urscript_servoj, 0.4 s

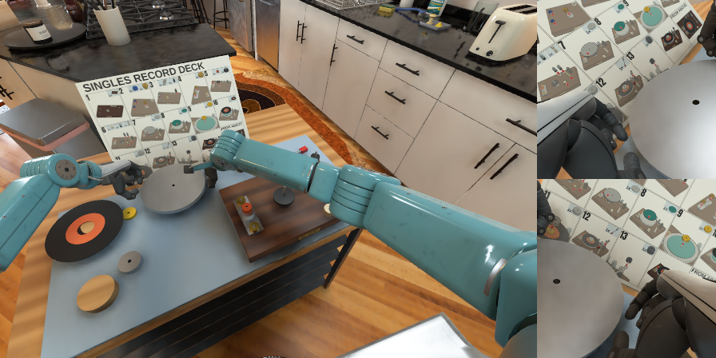R joints 63 6 -65 59 30 -54 57, 634 4 36, -1 26 -97, 100 1 0, 10, tips 17 30 107, 18 65 108, 6 44 74. L joints 59 24 -46 54 61 -51 3, 658 196 37, -6 -24 -97, -97 25 0, 9, tips 17 -29 106, 18 -64 108, 6 -43 74. Torso joints 308. Base. Head -18 49. Camera 142 -24 561, 63 -20 -75, -30 -95 0
servoj([1.1022, 0.1047, -1.1335, 1.0318, 0.5304, -0.9409, 1.0035]) # right
rq_move(230) # right
set_thumb([0.017, 0.030, 0.107]) # right
set_index([0.018, 0.065, 0.108]) # right
set_middle([0.006, 0.044, 0.074]) # right
servoj([1.0357, 0.4223, -0.8024, 0.9504, 1.0614, -0.8892, 0.0441]) # left
rq_move(230) # left
set_thumb([0.017, -0.029, 0.106]) # left
set_index([0.018, -0.064, 0.108]) # left
set_middle([0.006, -0.043, 0.074]) # left
set_torso([0.308])
set_base([0.000, 0.000, 0.0000])
set_head([-0.3098, 0.8478])

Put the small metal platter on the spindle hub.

servoj([1.0786, 0.0721, -1.1384, 0.9484, 0.5131, -0.8724, 0.9907]) # right
set_thumb([0.018, 0.030, 0.107]) # right
servoj([1.0187, 0.3891, -0.7982, 0.8746, 1.0726, -0.8384, -0.0129]) # left
rq_move(229) # left
set_index([0.017, -0.064, 0.108]) # left
set_middle([0.006, -0.043, 0.075]) # left
